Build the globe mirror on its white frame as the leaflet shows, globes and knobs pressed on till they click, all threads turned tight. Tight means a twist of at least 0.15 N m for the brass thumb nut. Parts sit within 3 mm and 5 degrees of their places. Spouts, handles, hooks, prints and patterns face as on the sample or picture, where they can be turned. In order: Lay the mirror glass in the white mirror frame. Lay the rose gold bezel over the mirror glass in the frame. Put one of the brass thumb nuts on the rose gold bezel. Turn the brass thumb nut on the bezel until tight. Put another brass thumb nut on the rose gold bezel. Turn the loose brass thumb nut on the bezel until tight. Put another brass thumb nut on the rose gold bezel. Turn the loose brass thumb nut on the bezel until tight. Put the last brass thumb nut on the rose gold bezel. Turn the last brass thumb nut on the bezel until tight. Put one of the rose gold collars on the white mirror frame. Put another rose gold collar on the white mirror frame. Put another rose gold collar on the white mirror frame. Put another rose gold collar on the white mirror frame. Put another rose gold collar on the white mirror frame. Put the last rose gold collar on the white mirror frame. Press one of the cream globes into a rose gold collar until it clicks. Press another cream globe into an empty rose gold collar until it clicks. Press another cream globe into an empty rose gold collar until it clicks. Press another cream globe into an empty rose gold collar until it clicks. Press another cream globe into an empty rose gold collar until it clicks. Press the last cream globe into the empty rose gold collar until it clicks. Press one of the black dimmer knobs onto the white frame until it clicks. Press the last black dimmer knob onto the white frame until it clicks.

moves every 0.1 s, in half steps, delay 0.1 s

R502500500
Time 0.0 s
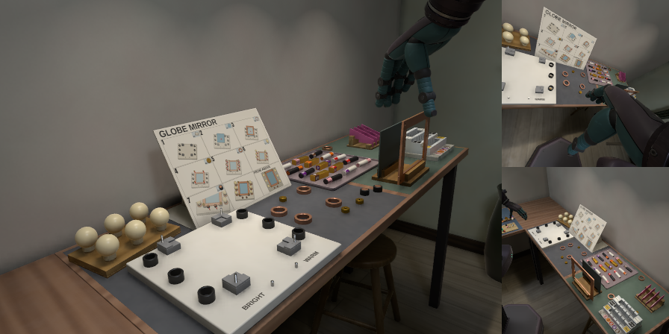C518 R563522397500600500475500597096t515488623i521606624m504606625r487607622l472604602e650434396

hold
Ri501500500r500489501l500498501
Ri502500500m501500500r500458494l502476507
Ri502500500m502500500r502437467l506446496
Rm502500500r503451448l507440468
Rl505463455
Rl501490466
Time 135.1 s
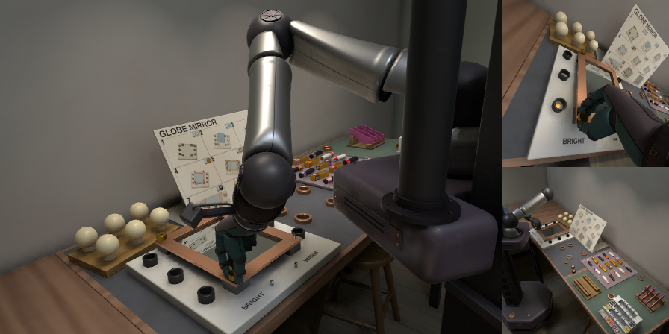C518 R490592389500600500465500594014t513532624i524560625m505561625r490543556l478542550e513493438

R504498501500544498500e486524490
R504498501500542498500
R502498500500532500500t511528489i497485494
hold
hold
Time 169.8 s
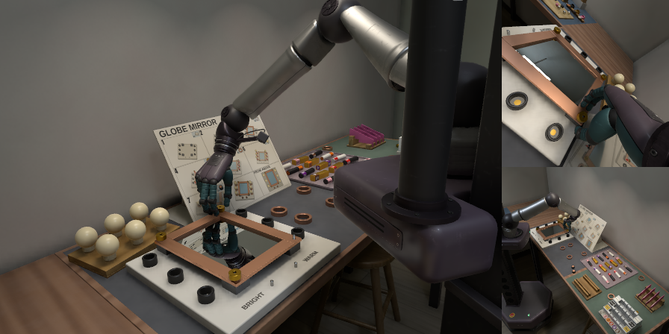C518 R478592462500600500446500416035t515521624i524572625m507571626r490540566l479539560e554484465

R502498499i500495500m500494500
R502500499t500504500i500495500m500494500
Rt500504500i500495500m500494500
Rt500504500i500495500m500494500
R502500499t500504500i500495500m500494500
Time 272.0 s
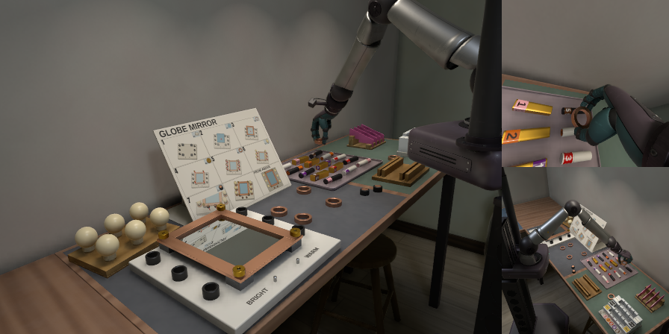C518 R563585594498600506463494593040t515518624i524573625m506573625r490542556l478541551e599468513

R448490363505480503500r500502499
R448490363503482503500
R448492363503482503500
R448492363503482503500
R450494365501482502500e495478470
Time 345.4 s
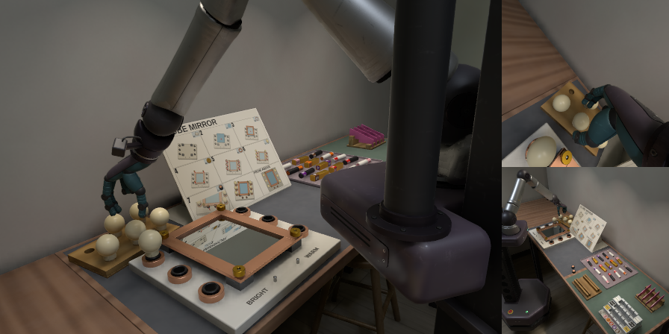C518 R425578437500600499407501536058t515510624i524583626m506583626r490541565l479540559e507467392

R419518589l500499501e441594522
R434530572r500499501
R454540552
R476534531
hold
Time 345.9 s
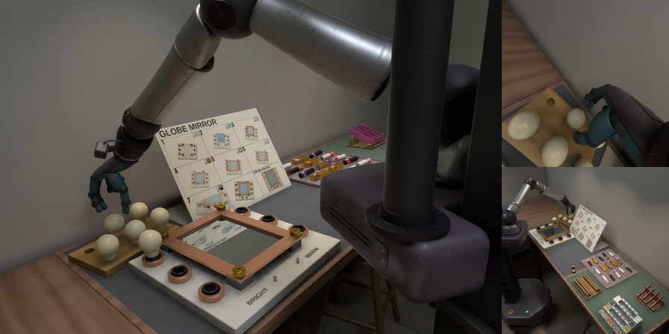C518 R413585450501600500407501536058t515510624i524583626m506583626r490540566l479539560e498483397

hold
R500498498
hold
hold
R502516499
R503532497
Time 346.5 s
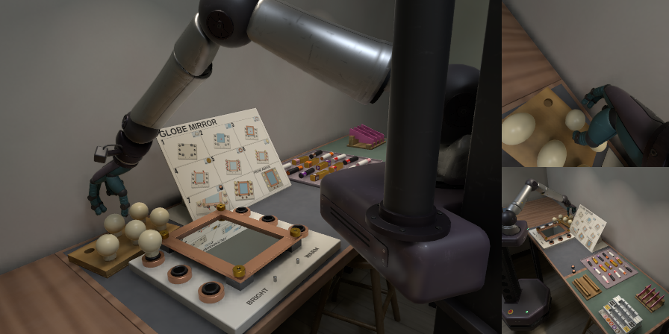C518 R413586450500600500407500536058t515510624i524583626m506583626r490540566l479539560e497484398

R503540497
R502534499
R502520499
hold
hold
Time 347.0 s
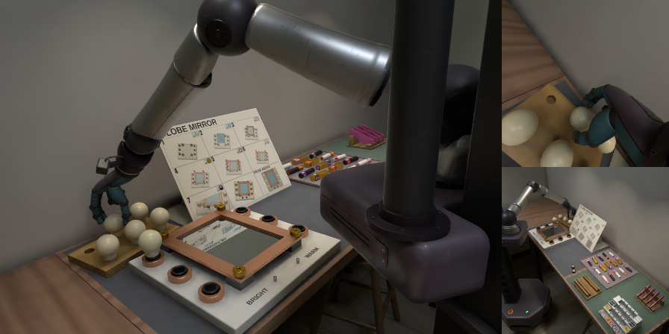C518 R413592450500600500407500536058t515510624i524583626m506583626r490540566l479539560e496487400

hold
R505498497t500505500i500495500m500495500
hold
Rt500505500i500495500m500495500
Rt500504500i500495500m500494500
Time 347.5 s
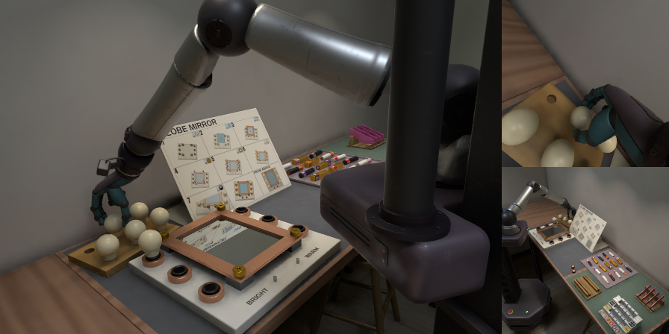C518 R413592450500600500407500536048t515515624i524578626m506578626r490540566l479539560e496487400

Rt500504500i500494500m500494500
Rt500504500i500494500m500494500
Rt499500500i500499500m500499500
Rt500508499i500496499m500496498r500500499l500501499
Rt501516497i499493498m500493497r500500497l501500497
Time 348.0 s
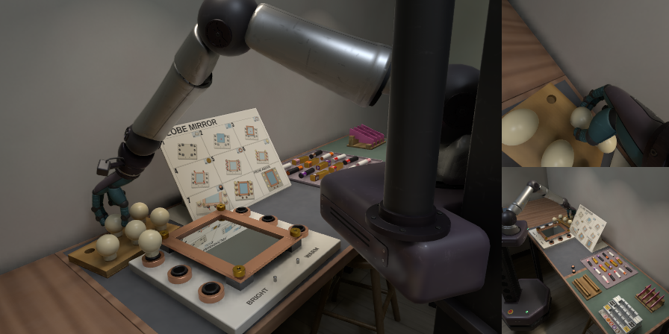C518 R413592450500600500407500536041t515517624i524573626m506573625r490540565l478539559e496487400

Rt502521496i499490498m500491497l501501497
R502488499i499491498r500500497
R502478499t502521496i499489498m500490498r500500497l501500498
R502462499r500500497l500500498
R505450497m500490497r500500497l500500498
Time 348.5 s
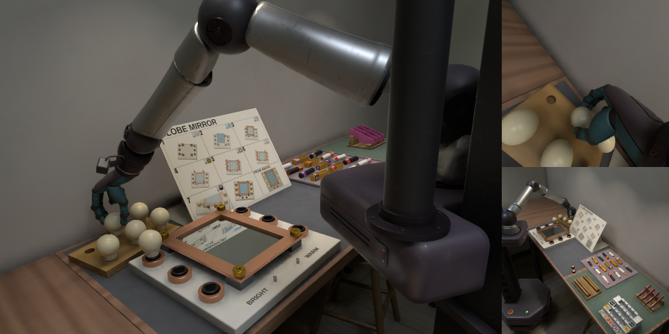C518 R413590450500600500407500536039t515518624i524572625m506572626r490540561l479539555e497486399

R508434494
R516422486500502500500r500501497l500501498e518454461
R533410467500506500500e529434443
R555408448500508500500e545416431
R575416426500508500500r499501499l500501498e558406426
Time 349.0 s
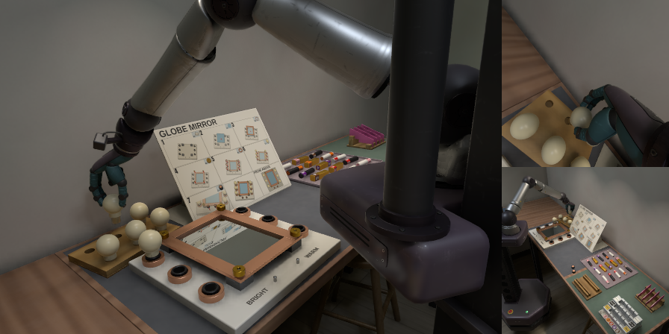C518 R418574445500600500408500538039t515518624i524572625m506572625r491541557l479541553e502474391

R588432415500508500500e567408424
R596450407500508500500
R601466402500510500500r500501499
R604480401500510498500
R606494399500510498500
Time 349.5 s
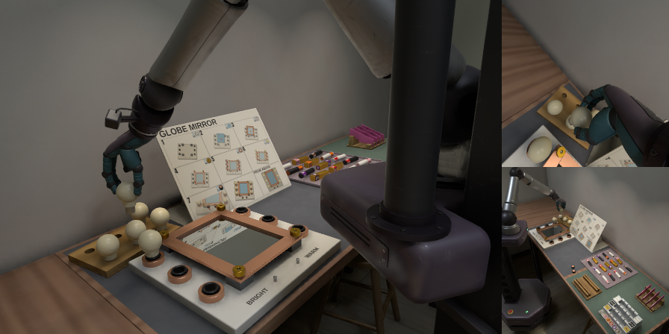C518 R438564425499600500411499545039t515518624i524572625m506572625r490542556l478541551e518456377

R606508401500508498500
R603524403500508498500
R598544407500508500500
R587564417500508498500
R567576439
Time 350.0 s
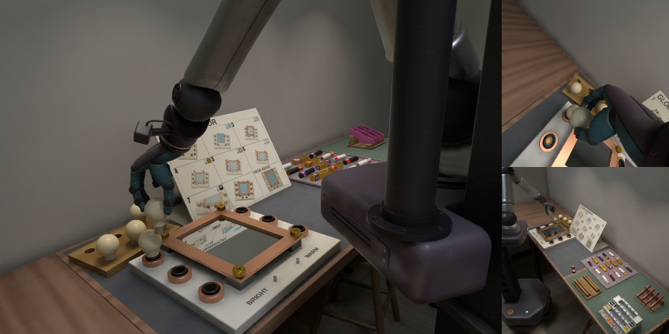C518 R456569407499600501413499550039t515518624i524572625m506572625r490542556l478541551e529447371

R545578460499504498500
R524556479
R511530490
hold
hold
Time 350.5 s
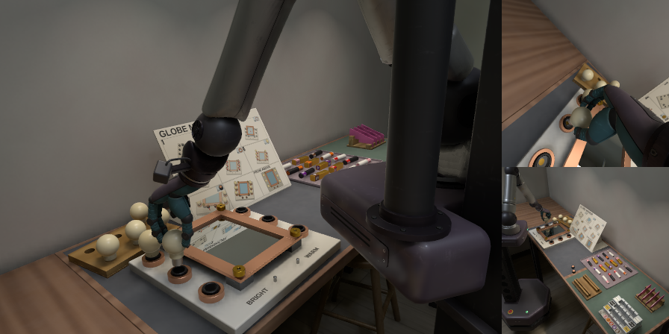C518 R462580402500600500414500551039t515518624i524572625m506572625r490542556l478541551e525450379

hold
R502500500
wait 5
R502502500
R502508500
R502510500
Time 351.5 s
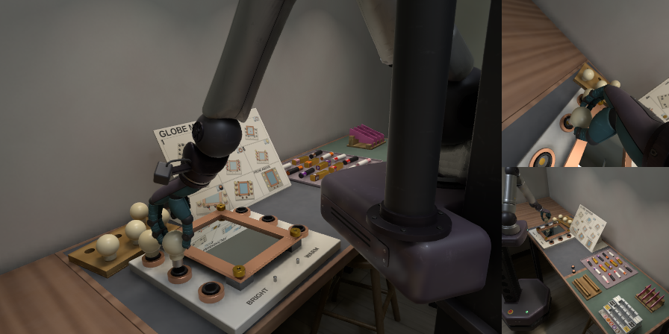C518 R462581402500600500414501551039t515518624i524572625m506572625r490542556l478541551e525450379

R502510500
R502512500
R502514500
R502512500500502502500
hold
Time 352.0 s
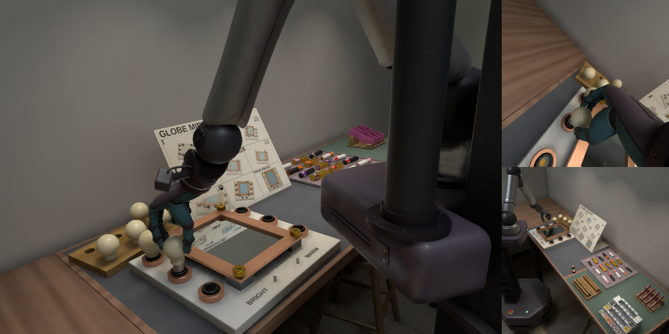C518 R462584402500600500414500551039t515518624i524572625m506572625r490542556l478541551e522451381

hold
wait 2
R502504500t503533490i498484496m500485495l500500501
R502510500t505544483i497478493m499480492
R502516500t505544482m499479492r500501500
R502522500t505545481i497476492m499477491
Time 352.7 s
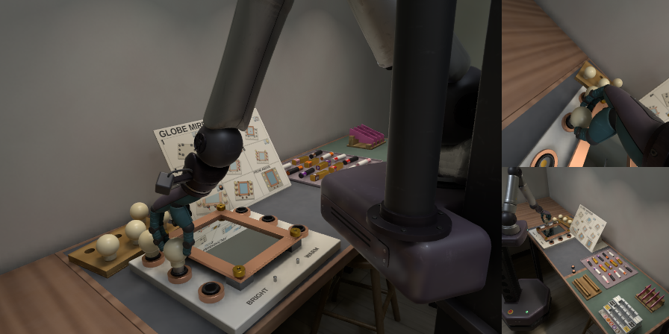C518 R462585402500600500415500552037t516520624i524572625m506572625r490543556l478542552e521453383

R500524500l500500499
R500526500
R502530500
R502536500
R502536500
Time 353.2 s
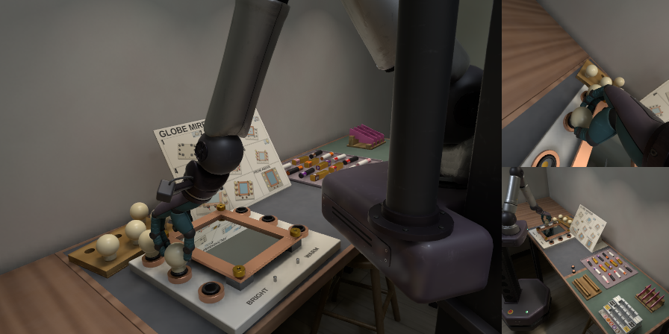C518 R462588402499600500415500552038t515518624i524571625m505570625r490543556l478541551e518454385

hold
R502534499
hold
hold
R504524499
R504514499
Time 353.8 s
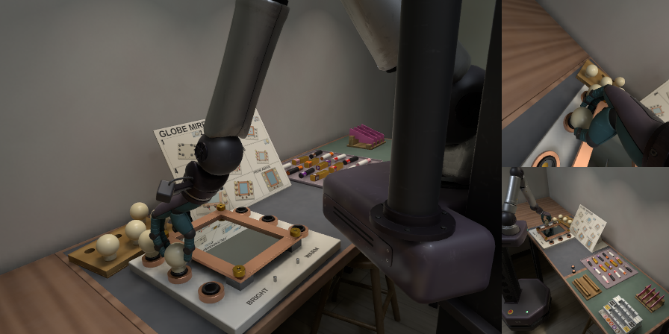C518 R462588402499600499415500552038t515518624i524570625m505570624r490543556l478541551e518455385

R505502497
R505494497
R505494497
Rt504545482
hold
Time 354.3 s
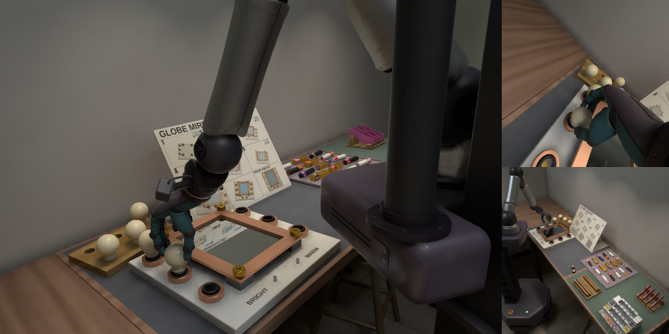C518 R462587402500600500415500552037t515519624i524571625m505571625r490543556l478541551e520454383

R502496499
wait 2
Rt502524494i499488497m500488496
R502498499t500499500i500499500m500499500
Rt500498500i500502500m500502500
Rt500496500i500504500m500504500
Rt500491500i500510500m500510500r500499502l500499501
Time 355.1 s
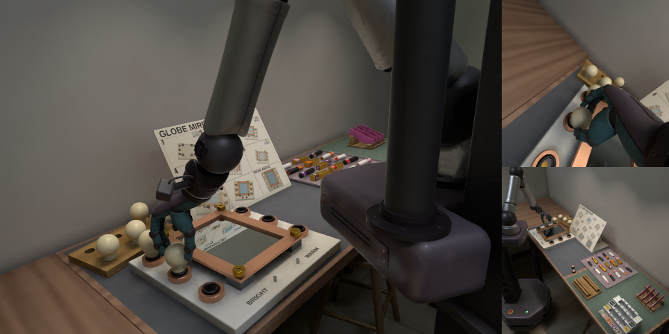C518 R462587402500600500415500552043t515516624i524574625m505574626r490543556l478541551e520454384

R502494500t500492500i500511500m501511499r500500504l501498505
R499470504502502500500t500496500i500506500m501506499r500499504l501499504
R495442513502504500500t500501500l501498504
R480426538500508500500m500499500r500497504l501499504
R464428567500514500500r500498505
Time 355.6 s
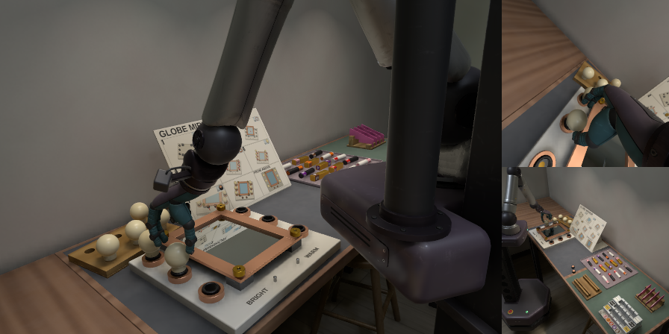C518 R460578406500600500416500554058t515510624i524583625m506583625r490540563l479538557e524450378

R445450593500516500500l500501503
R433474609500516500500l500500501e447554435
R429494618500516500500r500500501l500500501e422574457
R427504624501518502500e413588476
R429508624501518502500e412594496
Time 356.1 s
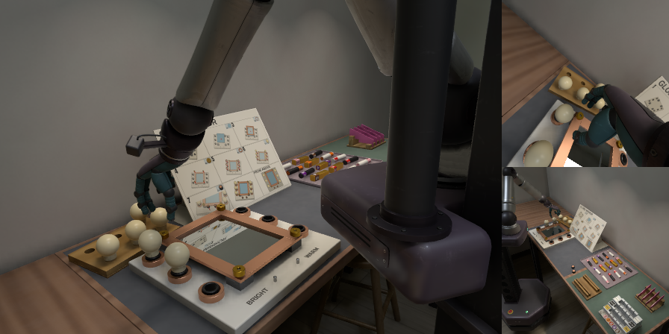C518 R448575426500600500423501563057t515511624i524583625m506582625r490540566l479539559e515460367

R429512624501518502500e417598512
R429514624500518500500e421602527
R429518622500518500500e424608538
R432520621502518500500
R433526615502518500500
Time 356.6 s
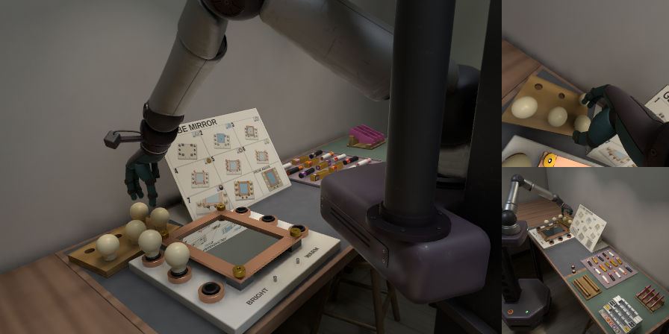C518 R431578454500600500432501574057t515511624i524583625m506582625r490540566l479539559e498481372

R444538597501514502500
R458546574500510502500
R476538544
R491520520
hold
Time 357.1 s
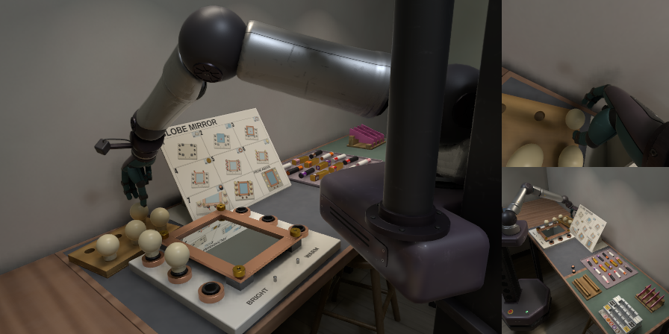C518 R424585467500600499437501577057t515511624i524583625m506582625r490540566l479539559e492496382

hold
hold
R500514498
R499530496
R499538496
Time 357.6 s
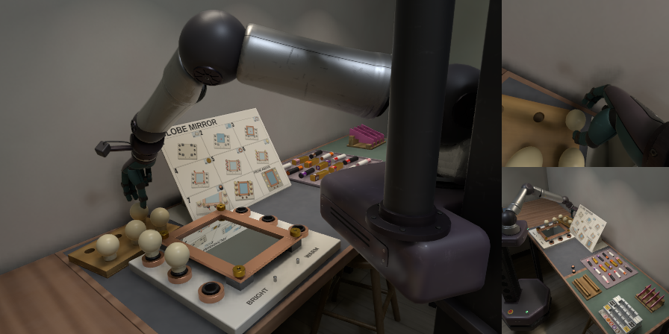C518 R423588466500600500437500577057t515511624i524583625m506582625r490540566l479539559e491497383

R501534496
R503522497
Re496518493
hold
hold
